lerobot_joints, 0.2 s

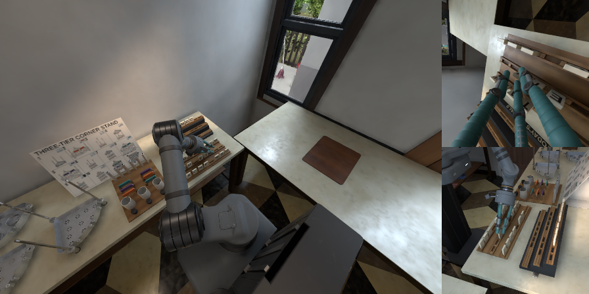R joints -57 82 64 85 -88 46 -30, 521 -243 60, -3 -67 -74, -86 40 -33, 26. Torso joints 773. Base. Camera -1 118 823, 49 -42 -76, -65 -76 0
{"j1.pos": -57.3, "j2.pos": 82.1, "j3.pos": 64.4, "j4.pos": 85.0, "j5.pos": -87.7, "j6.pos": 46.0, "j7.pos": -30.0, "grip.pos": 21, "t1.pos": 772.7, "forward.pos": 0.0, "left.pos": 0.0, "turn_left.pos": 0.0}

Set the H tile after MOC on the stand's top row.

{"j1.pos": -57.5, "j2.pos": 82.3, "j3.pos": 64.4, "j4.pos": 85.1, "j5.pos": -87.8, "j6.pos": 46.0, "j7.pos": -29.9, "grip.pos": 7, "t1.pos": 772.7, "forward.pos": 0.1, "left.pos": 0.1, "turn_left.pos": 0.0}
